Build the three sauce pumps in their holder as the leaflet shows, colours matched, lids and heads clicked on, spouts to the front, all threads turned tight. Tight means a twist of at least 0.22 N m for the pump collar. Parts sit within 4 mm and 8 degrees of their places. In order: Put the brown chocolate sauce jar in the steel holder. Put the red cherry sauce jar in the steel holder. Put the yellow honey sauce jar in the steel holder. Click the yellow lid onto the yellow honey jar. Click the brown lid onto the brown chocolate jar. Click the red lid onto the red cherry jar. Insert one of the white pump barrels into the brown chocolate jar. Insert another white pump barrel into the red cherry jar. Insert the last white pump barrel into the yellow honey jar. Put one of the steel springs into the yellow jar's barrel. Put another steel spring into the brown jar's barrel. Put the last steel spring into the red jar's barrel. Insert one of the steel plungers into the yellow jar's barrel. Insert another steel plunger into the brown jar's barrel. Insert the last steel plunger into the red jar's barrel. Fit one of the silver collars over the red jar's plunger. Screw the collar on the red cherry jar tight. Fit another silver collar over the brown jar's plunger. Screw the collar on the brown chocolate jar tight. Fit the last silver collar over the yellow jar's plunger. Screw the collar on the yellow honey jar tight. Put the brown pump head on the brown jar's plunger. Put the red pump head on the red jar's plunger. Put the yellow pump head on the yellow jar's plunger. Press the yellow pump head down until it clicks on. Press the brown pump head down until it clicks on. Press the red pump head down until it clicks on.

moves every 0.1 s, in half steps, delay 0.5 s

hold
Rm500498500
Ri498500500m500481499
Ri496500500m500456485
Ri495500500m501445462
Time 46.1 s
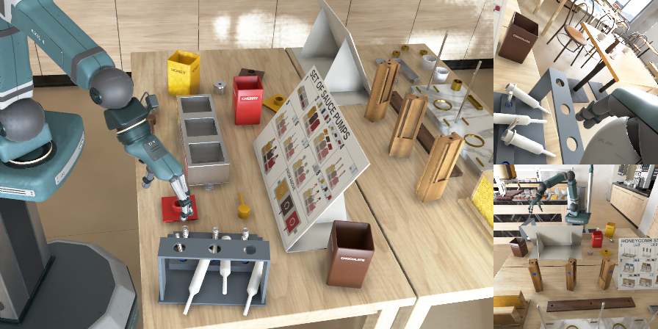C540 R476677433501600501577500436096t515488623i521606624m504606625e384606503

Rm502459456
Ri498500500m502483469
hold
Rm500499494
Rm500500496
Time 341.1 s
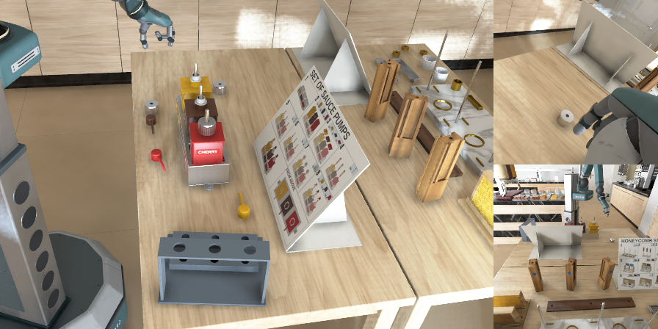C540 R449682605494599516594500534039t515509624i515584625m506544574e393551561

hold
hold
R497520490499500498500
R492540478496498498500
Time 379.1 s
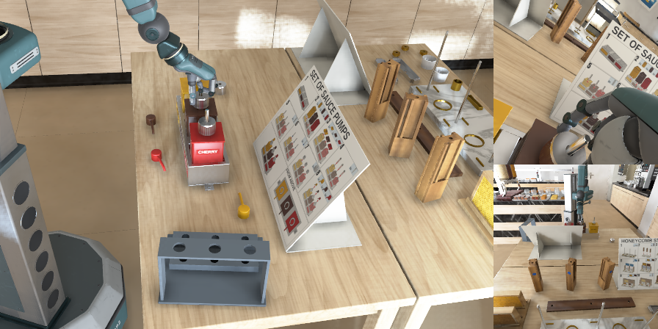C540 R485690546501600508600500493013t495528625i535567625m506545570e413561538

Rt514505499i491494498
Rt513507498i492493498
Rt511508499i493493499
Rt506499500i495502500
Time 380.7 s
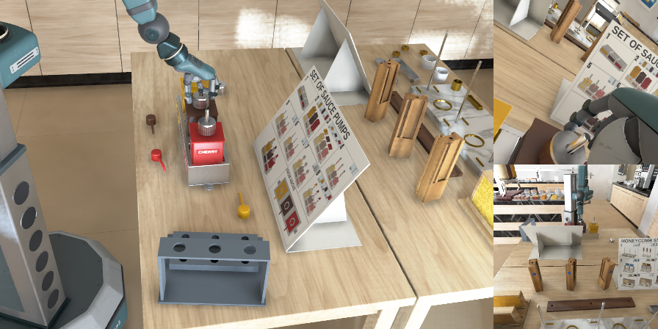C540 R485690546501600508600500493026t498519625i531574625m506545570e413561538

R500500500t510504500i493494498
Rt511504500i492495498
Rt512504499i491495498
Rt513505499i490495498
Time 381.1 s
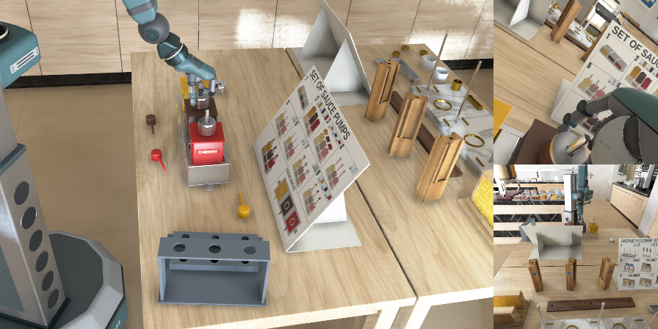C540 R485690546501600508600500493012t495528625i534567625m506545570e413561538

Rt513507498i491494498
Rt512509498i492493498
Rt510510498
Rt505500500i497502500
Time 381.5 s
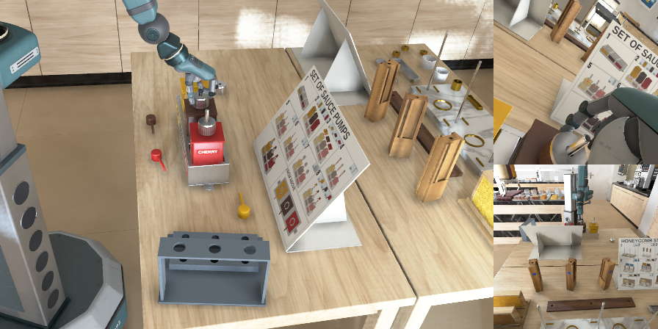C540 R485690546501600508600500493017t499524625i529569625m506545570e413561538

Rt502497500i499505501
Rt500496500i500505501
R500500500t494498500i506503500
Rt486502500i514498500
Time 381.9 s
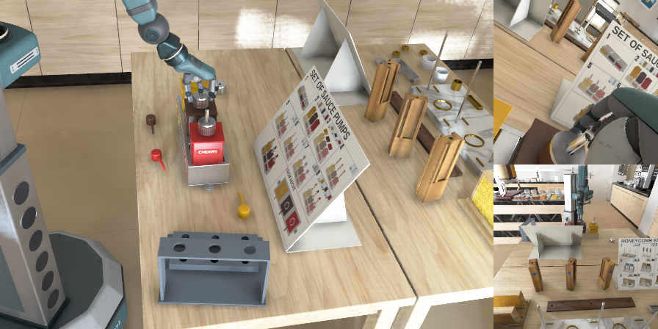C540 R485690546501600508600500493024t510519625i518572625m506545570e413561538

Rt481507500i518494500
Rt484509499i516492500
Rt493510499i507491499
Rt502511500i498490499
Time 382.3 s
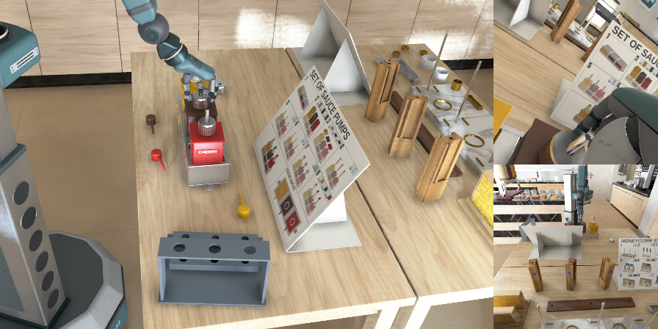C540 R485690546501600508600500493030t514516625i515577626m506545570e413561538

Rt507511500i494489498
Rt508507501i494492499
Rt508505500i494493498
Rt509504500i493494498
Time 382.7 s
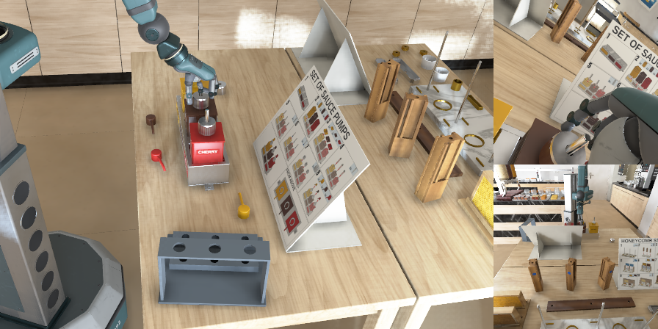C540 R485690546501600508600500493023t495520625i534572626m506545570e413561538

Rt510503500i492494498
Rt512504500i492495498
Rt513504499i491495498
Rt514506499i491494498
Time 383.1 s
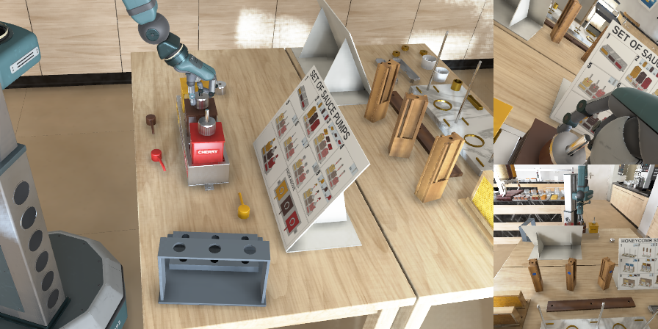C540 R485690546501600508600500493012t496528624i534567625m506545570e413561538

Rt513507498i492493498
Rt511508498i494493498
Rt505499500i495502500
Rt503497500i498505500
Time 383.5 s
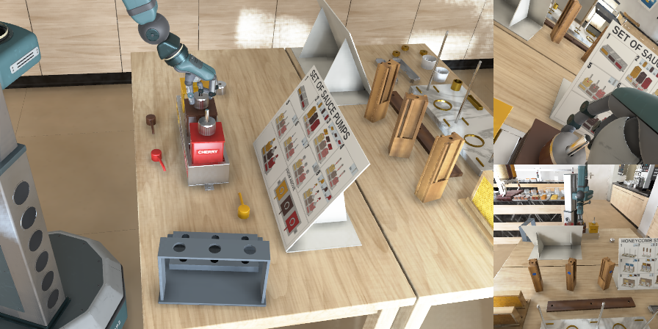C540 R486690546501600508600500493018t500524625i528570625m506545570e413561538

Rt501495500i499506500
R500500500t497497500i503504500
Rt489500500i511500500
Rt482505500i517495500
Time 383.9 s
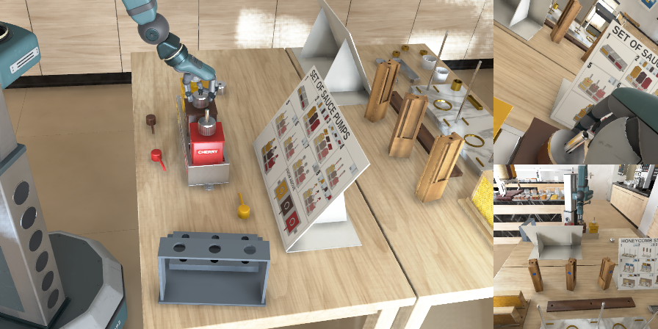C540 R485690546501600508600500493023t512520625i517572625m506545570e413561538

Rt482509499i517492500
Rt490509499i510491500
Rt499510500i502491500
Rt506511501i496490499
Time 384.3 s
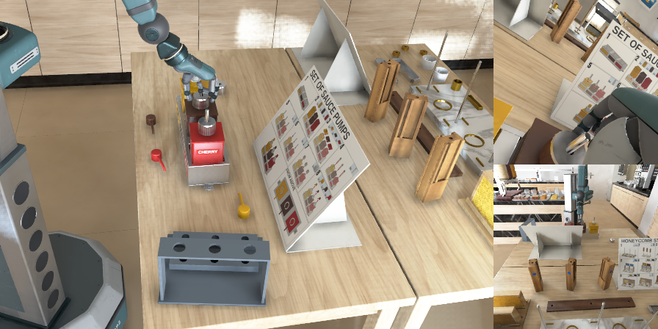C540 R485690546501600508600500493030t514516625i515578625m506545570e413561538

Rt507510500i494490498
Rt508506500i494493498
Rt508504500i493493498
R500500500t510504500i493494498
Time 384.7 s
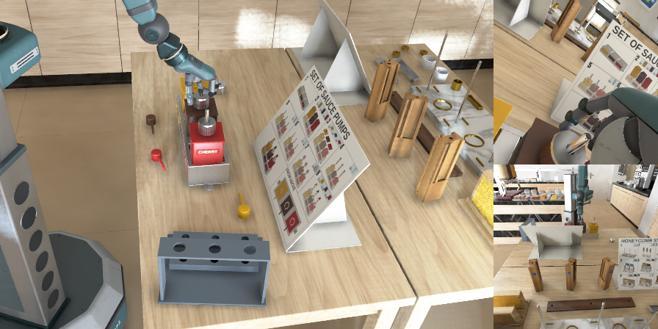C540 R485690546501600508600500493020t494523624i535570625m506545570e413561538

Rt511504500i492495498
Rt513504499i491495498
Rt513505499i490495498
Rt513507498i491494498
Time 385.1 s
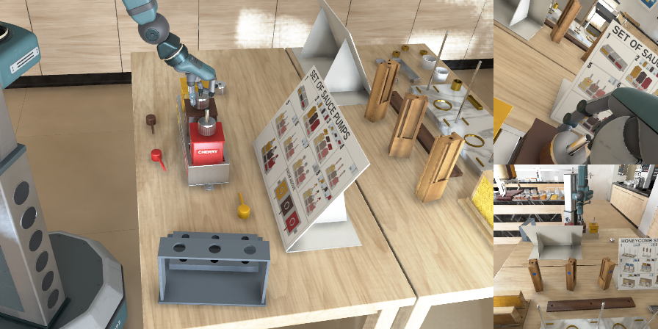C540 R485690546501600508600500493013t496528624i534567625m506545570e413561538

Rt512509498i493493498
Ri495492499
Rt504499500i497503501
Rt501496500i499505501
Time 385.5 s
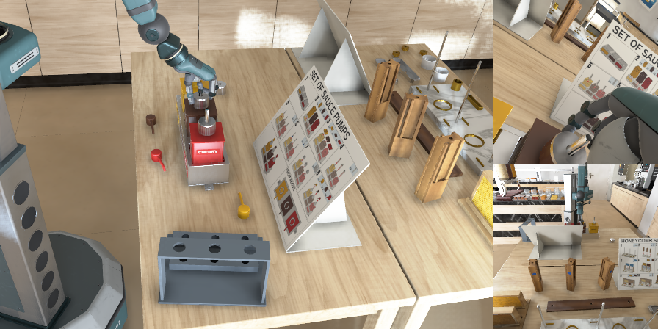C540 R485690546501600508600500493021t504522625i525571625m506545570e413561538

Rt499496500i502504500
Rt492498500i508502500
Rt485503500i515497500
Rt481508500i518493500
